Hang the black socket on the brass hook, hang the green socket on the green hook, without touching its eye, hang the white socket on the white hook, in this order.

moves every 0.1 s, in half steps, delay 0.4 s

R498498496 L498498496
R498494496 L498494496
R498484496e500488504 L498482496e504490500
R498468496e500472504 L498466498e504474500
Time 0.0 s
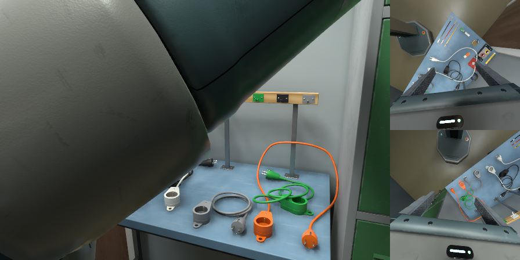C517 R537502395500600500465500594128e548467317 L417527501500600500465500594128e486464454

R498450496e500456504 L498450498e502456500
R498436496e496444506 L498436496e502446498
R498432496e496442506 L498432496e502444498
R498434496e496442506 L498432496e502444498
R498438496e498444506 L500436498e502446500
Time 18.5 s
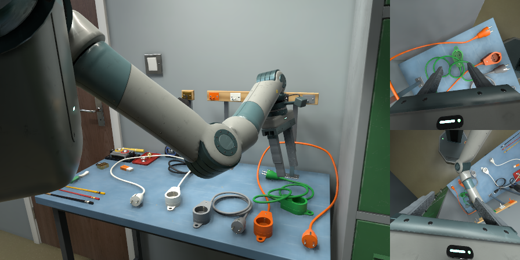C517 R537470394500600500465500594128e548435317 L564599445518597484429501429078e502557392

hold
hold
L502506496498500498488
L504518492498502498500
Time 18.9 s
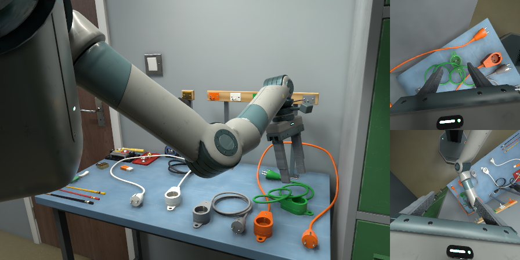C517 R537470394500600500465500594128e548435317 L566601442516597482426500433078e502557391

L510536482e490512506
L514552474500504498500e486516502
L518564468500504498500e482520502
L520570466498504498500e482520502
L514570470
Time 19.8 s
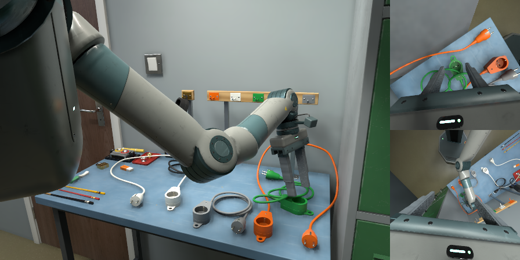C517 R537470394500600500465500594128e548435317 L570614437517597480424500435066e498561391

L486532502498500504460
L494516500498500502460
L494510498500500502460
L496508498500500500490
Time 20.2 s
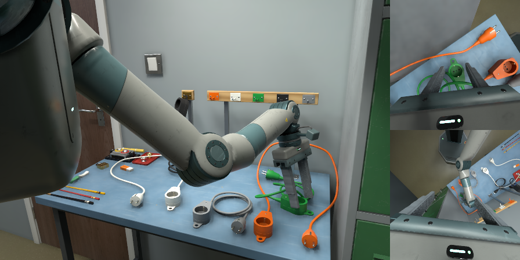C517 R537470394500600500465500594128e548435317 L570620436518596480424501435067e497563391

L496508498500500500490
L496508498500500502490
hold
hold
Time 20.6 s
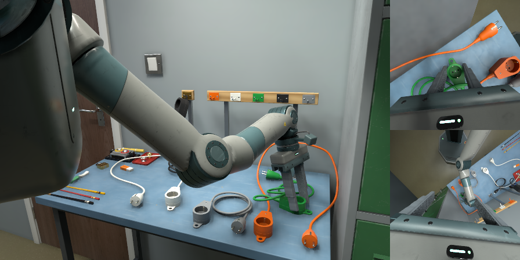C517 R537470394500600500465500594128e548435317 L570622437518596480424500435049e497563391

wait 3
L494490502
L494470506500498502500
L488438524506492506500
L483406546516484512500
L471400568524478520500e536458510
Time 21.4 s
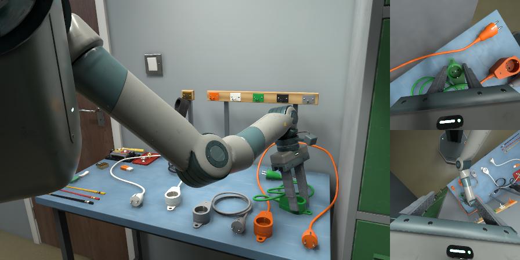C517 R537470394500600500465500594128e548435317 L570622437517596480424500435049e497563391

L465408584530474528500e540452519
L463418590536472530500
L463428590540468529500
L463432582544466523500
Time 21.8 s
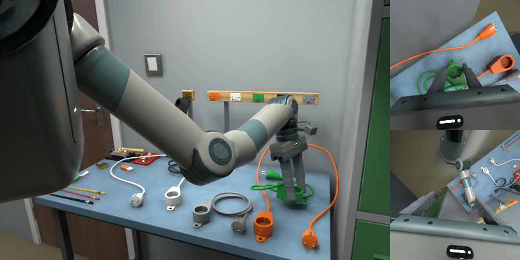C517 R537470395500600500465500594128e548435317 L567611443514598487428501430049e500560391

L465434576546462517500
L465438568548460509500
L467440562550458503500
L467444554550460499500e484520498
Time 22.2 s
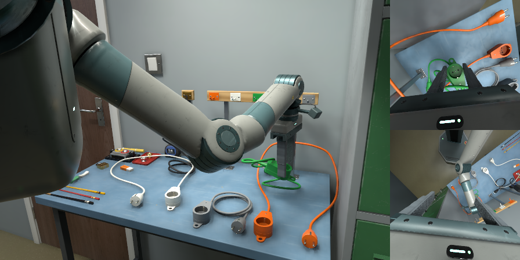C517 R537470395500600500465500594128e548435317 L562600457499600508440506420049e504554394

L471446550552460495500e480524498
L471446546552462491500e476528496
L471450542552462487500
L472450536554464483500
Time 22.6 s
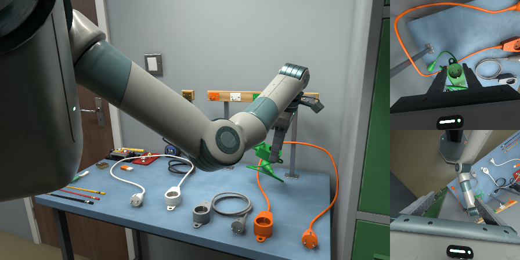C517 R537470394500600500465500594128e548435317 L557591468491594532459526413049e503556392

L472450532554464479500
L474450526554468473500e460540491
L472452524552470469500e452544497
L472454520552474463500e440552513
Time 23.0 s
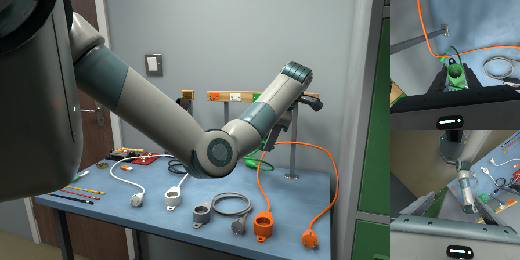C517 R537470395500600500465500594128e548435317 L552583475486582555480552417049e499561391

L474454516549476457500e436552513
L478456510547482449500e432552505
L478458506543486443500e434550493
L480460502537490440500e432548485
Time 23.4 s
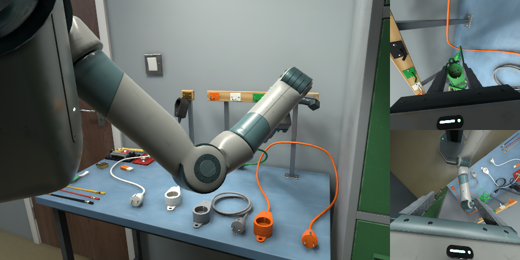C517 R537470394500600500465500594128e548435317 L548575479487566574503575434049e491568389

L480460500531494436500e424548501
L482462498527500432500e416548517
L484464496521504430500e414546515
L486468494515508428500e418540505
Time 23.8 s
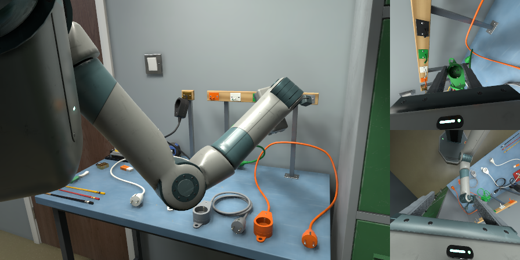C517 R537470395500600500465500594128e548435317 L545569481496549587533583455049e480576388

L488468494509512428500
L488468494503514428500
L490466496499516430500
L492466498495518436500
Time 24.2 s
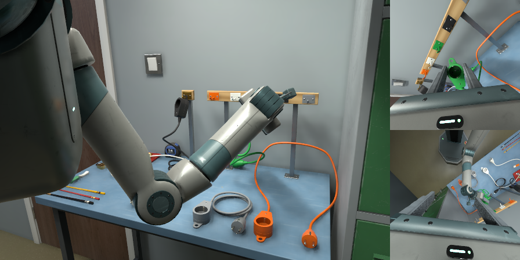C517 R537470395500600500465500594128e548435317 L543564481513535593563569464049e467584390

L496468502493518446500
L500474502491516460500
L502480502494512474500
L502486500496508486500
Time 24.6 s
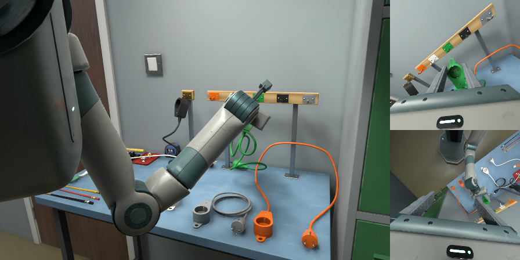C517 R537470394500600500465500594128e548435317 L542559481533526591581541459049e455588388

hold
hold
hold
hold
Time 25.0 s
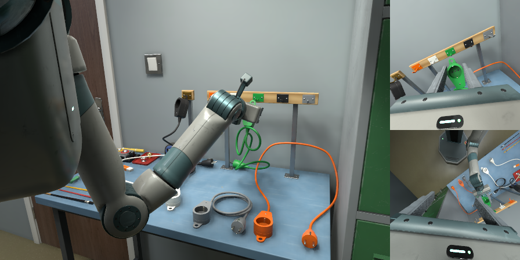C517 R537470395500600500465500594128e548435317 L542556481544523587584524451049e450590390

L504492508
L510486516500502498500
L514480524498502496500
L514480526
L512486522
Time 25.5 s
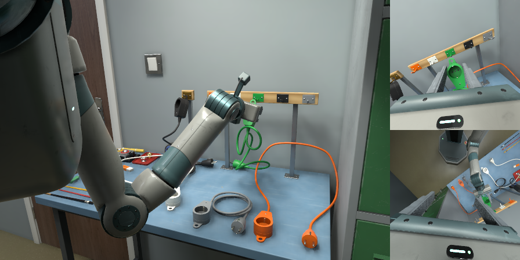C517 R537470395500600500465500594128e548435317 L542556482545523586584523450049e450590391

L508494516
L506502512
L504502510
L504504508
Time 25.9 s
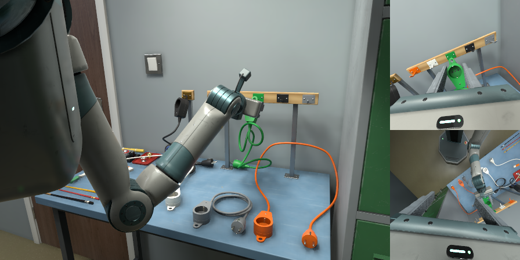C517 R537470395500600500465500594128e548435317 L545553486546523586584521449049e453589395

L502504508
L504506510506500496500
L504506512512500494500
L504510512520500490500
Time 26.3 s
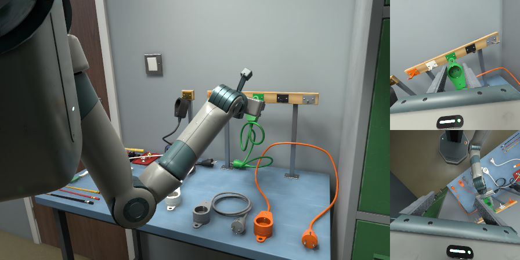C517 R537470395500600500465500594128e548435317 L546554488546523586584521449049e454588397

L504510512526500488500
L506510512524502490500
L508506512
L508502514
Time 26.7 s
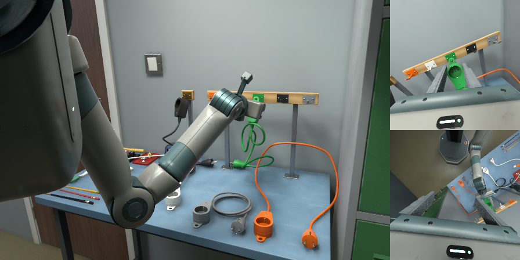C517 R537470395500600500465500594128e548435317 L547555490547517587584521450049e452589397

L508500518504500498500
L508498518504500498500
L506498514
L502498508504500498500
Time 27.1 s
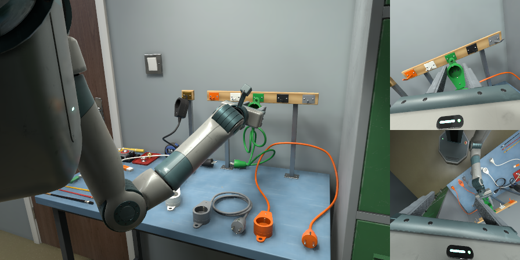C517 R537470395500600500465500594128e548435317 L548557493548506588585522452049e448590397

L500498502
L498496498502500500500
hold
hold
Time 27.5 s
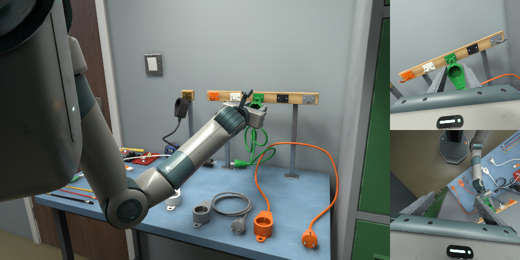C517 R537470395500600500465500594128e548435317 L549558496548504588585522452049e449589398

hold
L498496498500500500540
L498496498500500500540
L498498498500500500531
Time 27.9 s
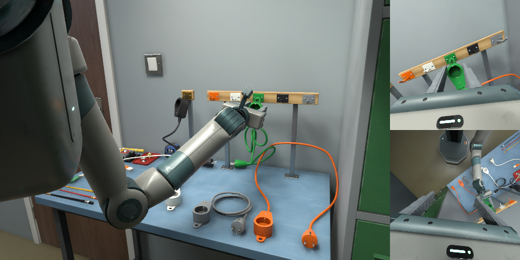C517 R537470395500600500465500594128e548435317 L549558496548504588585522453049e449590398

hold
L500498498
hold
hold
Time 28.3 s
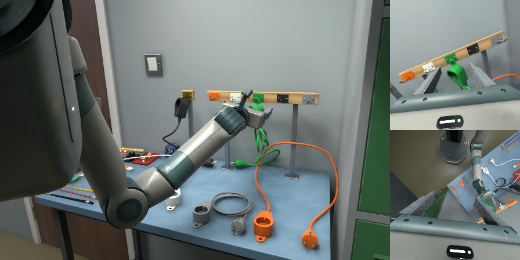C517 R537470395500600500465500594128e548435317 L549557496548504588585522452097e449590399

hold
hold
hold
hold
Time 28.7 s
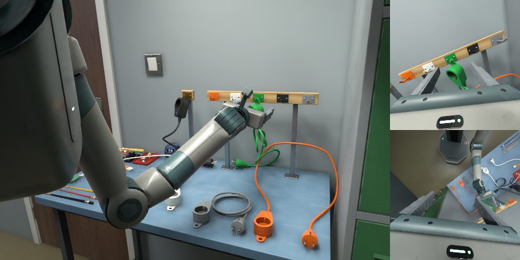C517 R537470395500600500465500594128e548435317 L549558496548504588585523452098e449589399

hold
L490494484
L478494466
L455496437
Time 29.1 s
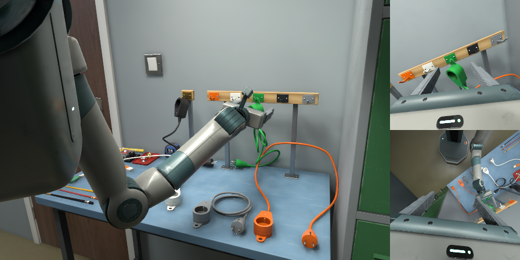C517 R537470395500600500465500594128e548435317 L549558496548504588585523452098e449589399

L435502413500504500500
L431508403494516502500
L441514407490530504500
L459516419486540506500
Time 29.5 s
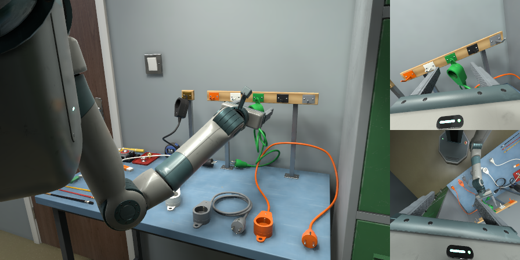C517 R537470395500600500465500594128e548435317 L547557492548504588585523452098e447590396

L475518430486548506480
L487516436488552506500
L493518440490552506500e374474640
L489522440490550506500e374458652
